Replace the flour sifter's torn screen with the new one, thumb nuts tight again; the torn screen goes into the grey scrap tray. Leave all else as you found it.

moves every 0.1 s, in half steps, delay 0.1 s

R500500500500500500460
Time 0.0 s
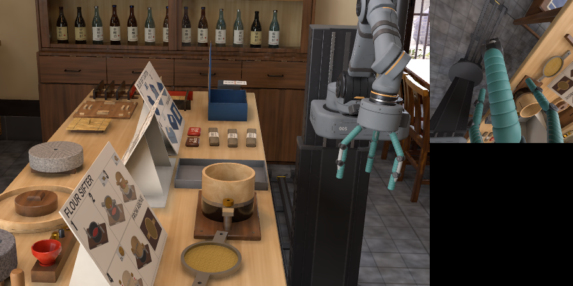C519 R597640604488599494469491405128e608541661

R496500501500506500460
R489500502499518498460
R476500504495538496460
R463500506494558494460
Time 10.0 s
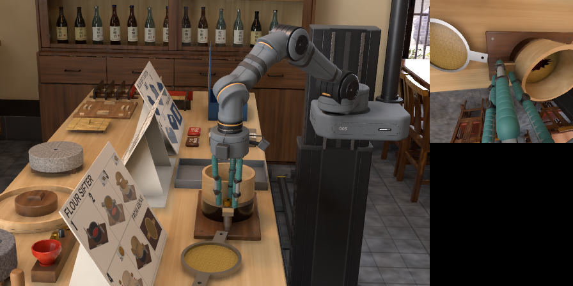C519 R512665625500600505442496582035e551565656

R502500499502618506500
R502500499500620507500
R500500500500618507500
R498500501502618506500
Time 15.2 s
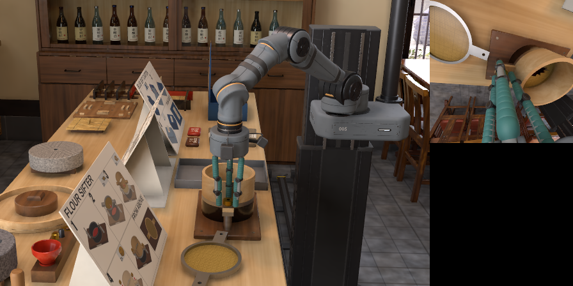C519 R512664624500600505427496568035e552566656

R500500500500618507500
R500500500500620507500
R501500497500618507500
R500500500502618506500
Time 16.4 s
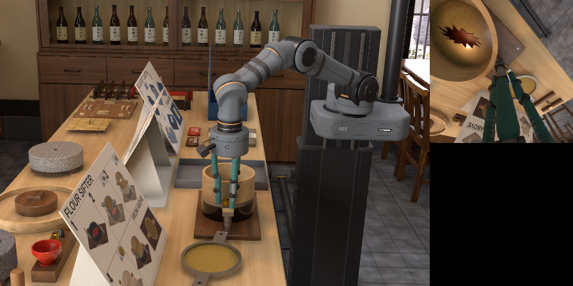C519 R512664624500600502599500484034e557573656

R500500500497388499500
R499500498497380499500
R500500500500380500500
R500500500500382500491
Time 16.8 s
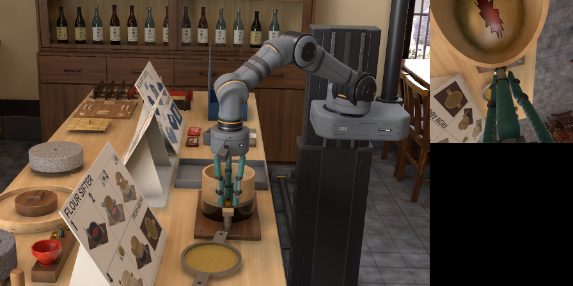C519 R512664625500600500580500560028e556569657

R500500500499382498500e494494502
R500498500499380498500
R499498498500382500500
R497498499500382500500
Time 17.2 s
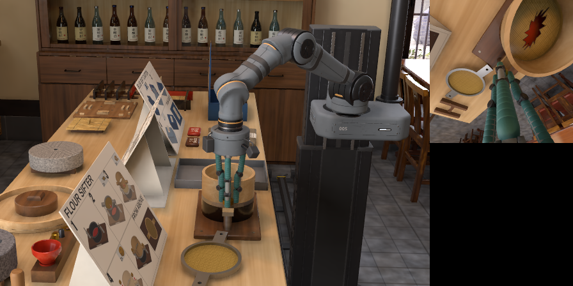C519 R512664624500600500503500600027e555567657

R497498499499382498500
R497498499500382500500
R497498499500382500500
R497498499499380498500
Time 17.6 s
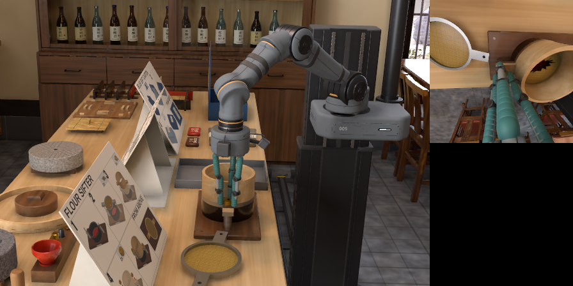C519 R512664625500600500424499565027e554565657

R497498499499382498500
R497498499500382500500
R497498499500382500500
R499498498499380498500
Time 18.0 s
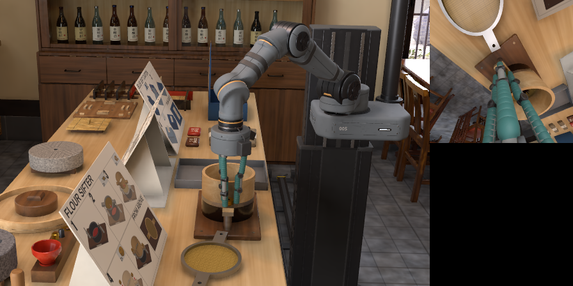C519 R512664625500600500402500482027e552563658

R499498498500382500500
R499498498500382500500
R499498498499382498500
R499498498499382498500
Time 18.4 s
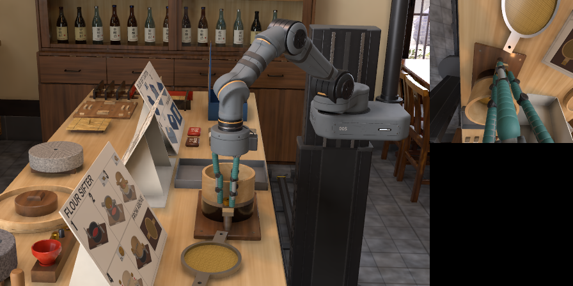C519 R512664625500600500453500412027e550562659

R499498498499382498500
R499498498499390498500
R499498498500432500500
R500500500500476500500
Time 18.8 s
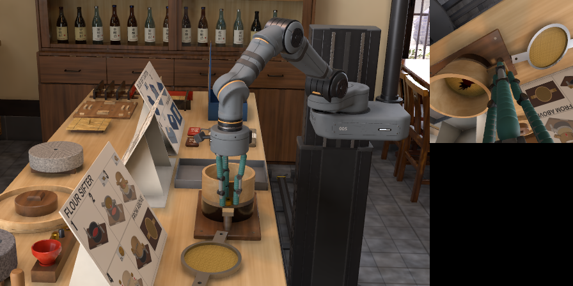C519 R512664625500600500532501405027e548561661

hold
hold
R499500498503550501510
R501500497506600501508
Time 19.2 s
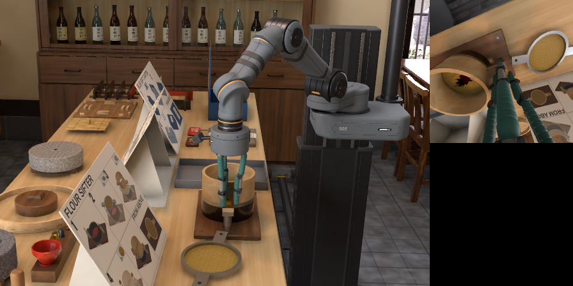C519 R512664625500600501533501406027e547561661

R501500497507618503500
R500500500508618504500
R499500503504620507500
R501500502502620506500e515508490
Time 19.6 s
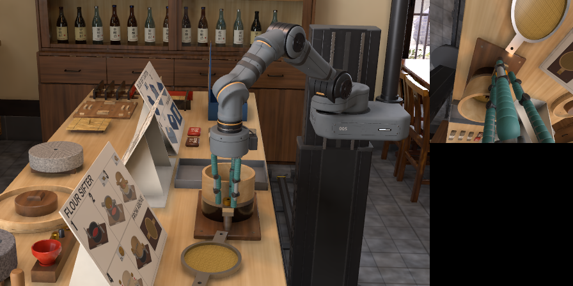C519 R512664624500600505448504415035e549564658

R502500499499618506500
R502500499500618507500
R498500501502618506500
R498500501502618506500
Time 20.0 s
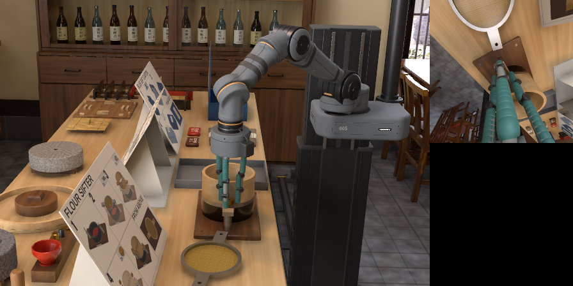C519 R512664624500600505401500487035e551565656

R500500500500620507500
R502500499500618507500
R502500499500618507500
R500500500501618504500
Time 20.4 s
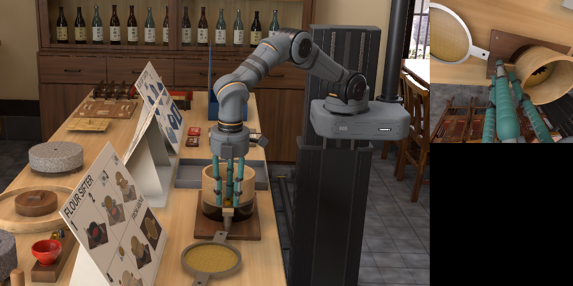C519 R512664624500600505428496570035e553567655

R499500498499618506500
R500502500500618507500
R500500500502618506500
R500500500502620506500
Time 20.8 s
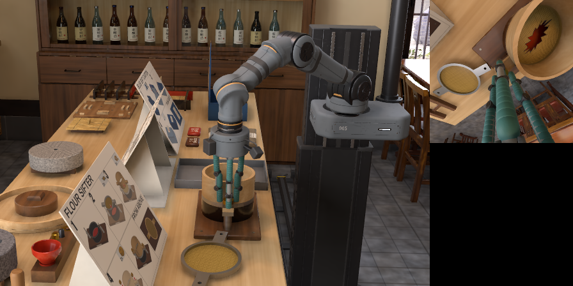C519 R512664624500600505509495599035e555569655

R498500501500620507500
R502500499500618507500e513518498
R502500499500616507500
R502502499502620506500
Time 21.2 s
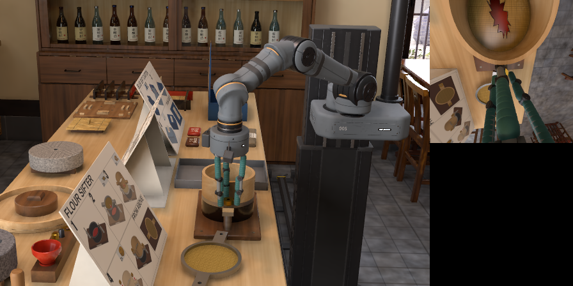C519 R512664624500600505584497555035e556572655

R497500499498618504500
R498500501493602504487
R501498502492518503500
R502498499494430499500
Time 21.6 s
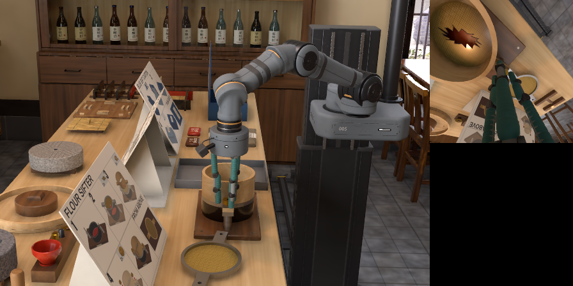C519 R512664625500600502598501482033e558575655

R497500499497390499500
R498500497499380498500
R501500497498378501500
R501500497498380501492
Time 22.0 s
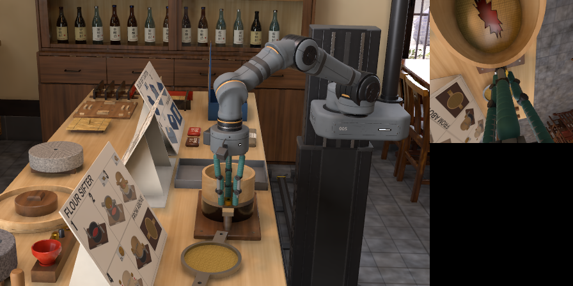C519 R512664625500600500581500558028e557572657

R501500497500380500500
R499500498500382500500
R499500498500382500500
R499500498500382500500e496494501
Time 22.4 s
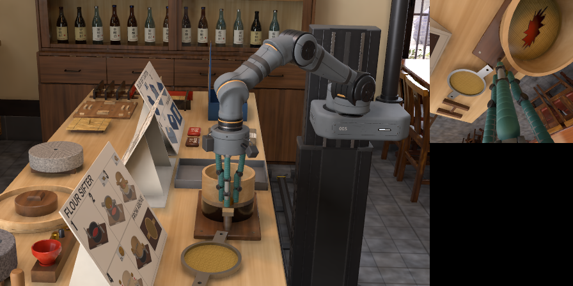C519 R512664625499600500505500600027e556568657

R499500498500382500500
R499500498500380500500
R500500500499382498500
R500500500500382500500
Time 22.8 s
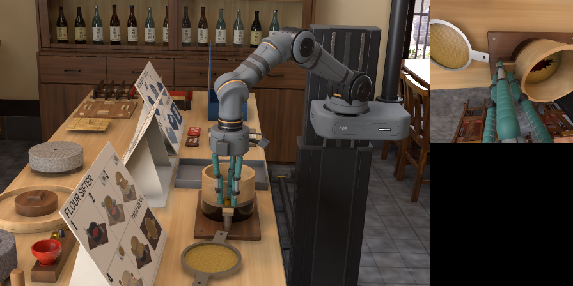C519 R512664625500600500426500567027e555567657

R500500500500382500500
R500500500500382500500
R500500500500382500500
R498500501500382500500
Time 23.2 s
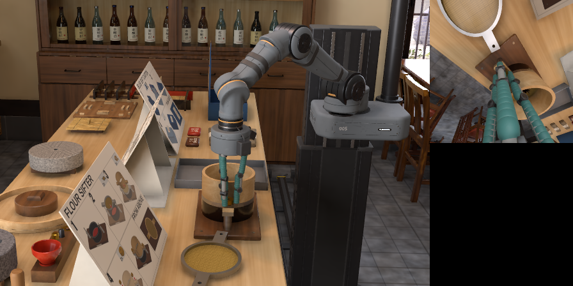C519 R512664624499600500401499484027e553564658

R498500501500382500500
R497500499500380500500
R497500499500382500500
R497500499500382500500
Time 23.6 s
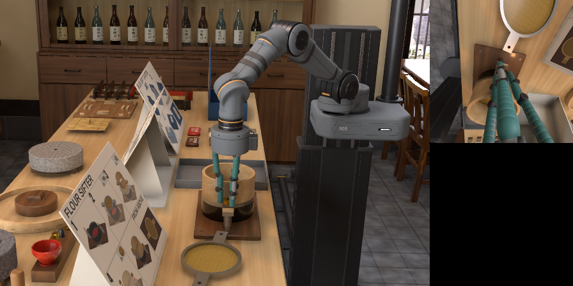C519 R512664624500600500451500413027e551562659

R497500499500382500500
R497500499500392500500
R497500499500432500500
R497500499500476500500
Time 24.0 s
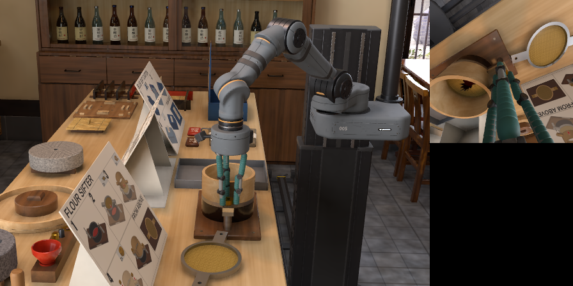C519 R512664625500600500529500404027e549561660

R497500499500496500500
hold
R497500499500508500510
R499500498503550501508
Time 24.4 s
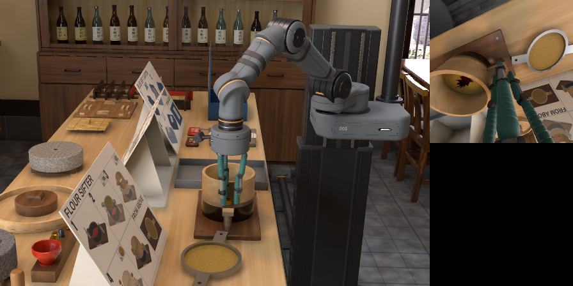C519 R512664625500600500534500406027e549561660

R499500498508594502500
R501500497508614502500
R503502501505616504500e513518484
R500500500502616506500
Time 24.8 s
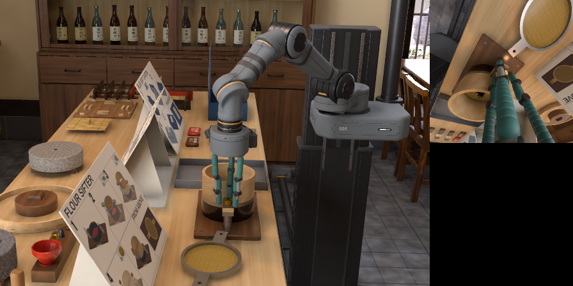C519 R512664624500600504468504405035e549563658

R502500499502616506500
R500500500502614506500
R500500500502616506500
R500500500502614506500
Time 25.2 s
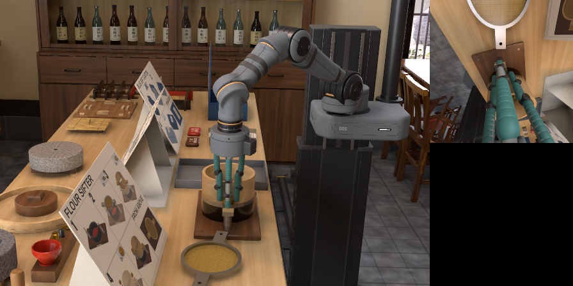C519 R512664624500600505407502464035e552566656

R500500500500614507500
R500500500500614507500
R500500500499614506500
R500500500499616506500
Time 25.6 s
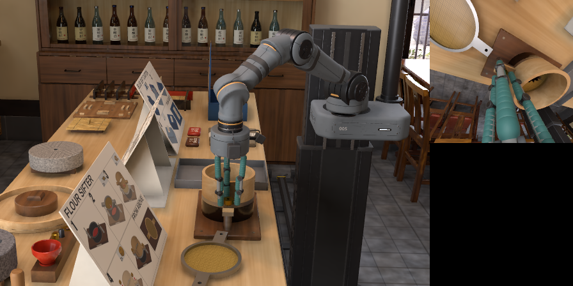C519 R512664624500600505412497548035e554568655

R500500500502614506500
R500500500502614506500
R501500497500616507500
R500500500500616507500e511516498
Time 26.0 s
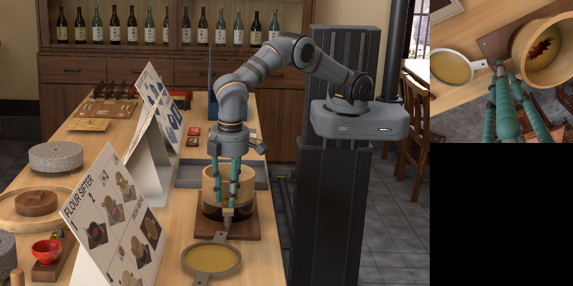C519 R512664624500600505480495598035e555570655

R500500500501614504500
R500500500500614507500
R500502500500614507500
R502500499500614507500
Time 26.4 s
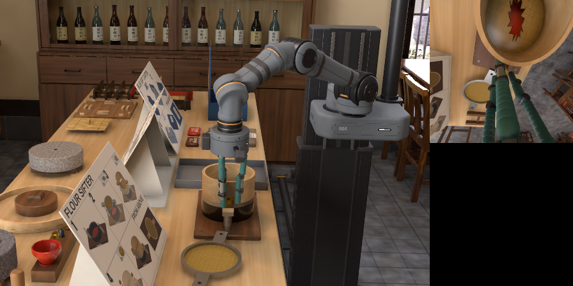C519 R512664624500600505562496579035e557573654

R500500500501614504500
R500500500498612504500e507518503
R498500501493598504487
R501500502494518502500
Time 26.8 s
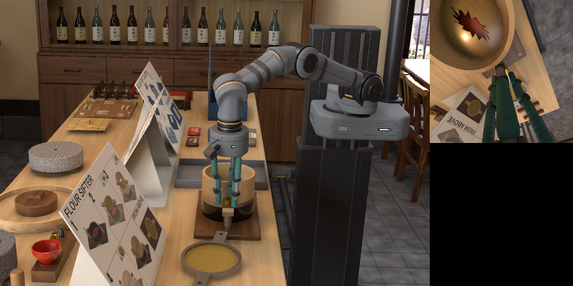C519 R512664624500600503600499506035e558576655

R500500500494434499500
R499500498497392499500
R499500498498384501500
R499500498498384501500
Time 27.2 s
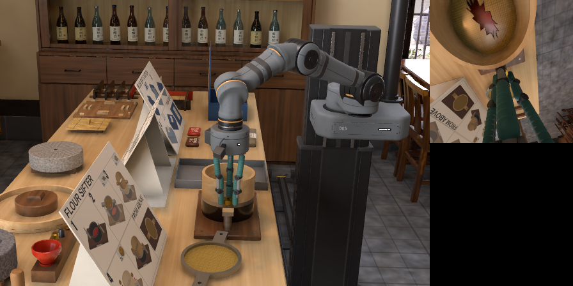C519 R512664625500600500587500550028e559574656

R499498498500386500492
R499498498500386500500
R499498498499386498500e494494502
R501498497499384498500
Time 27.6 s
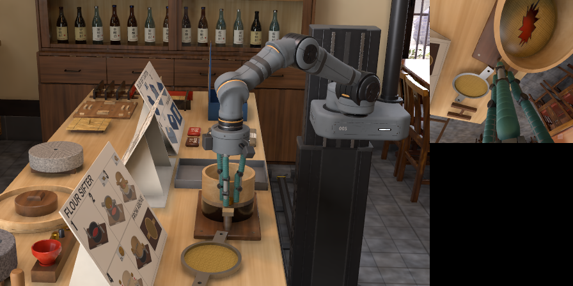C519 R512664625499600500519500598027e558571657

R501498497500384500500
R501498497499386498500
R501498497499386498500
R501498497500384500500
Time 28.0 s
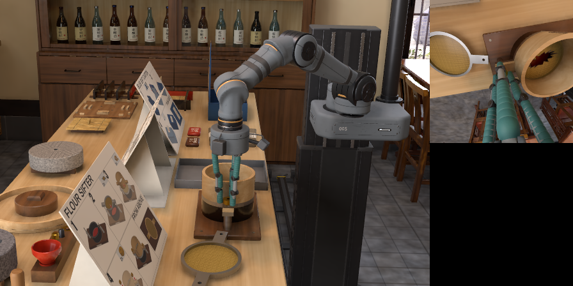C519 R512664625500600500437500578027e556569657

R502496499500386500500
R502496499499386498500
R500496500499384498500
R500496500500386500500
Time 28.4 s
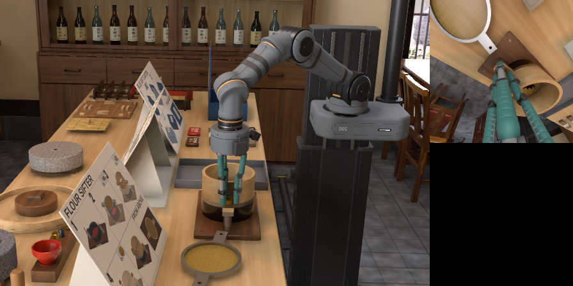C519 R512664625500600500400500503027e555566657

R500496500500386500500
R500496500499386498500
R500496500499386498500
R500496500500386500500
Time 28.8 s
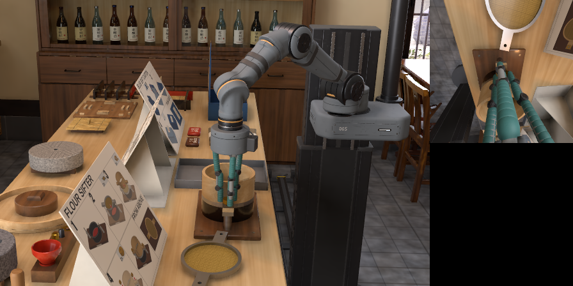C519 R512664624500600500432500426027e553564658

R500494500500384500500e497494502
R500494500499384498500
R498494501500394500500
R498494501500434500500
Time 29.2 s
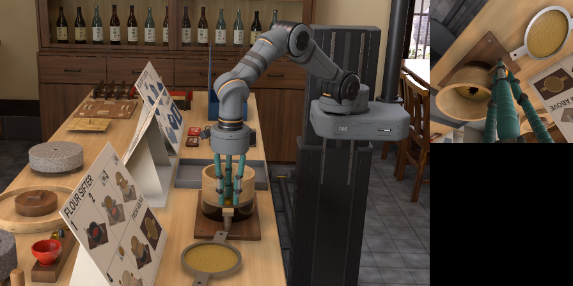C519 R512664624500600500511500401027e552562659

R498494501499476498500
hold
hold
R500498500503550501510
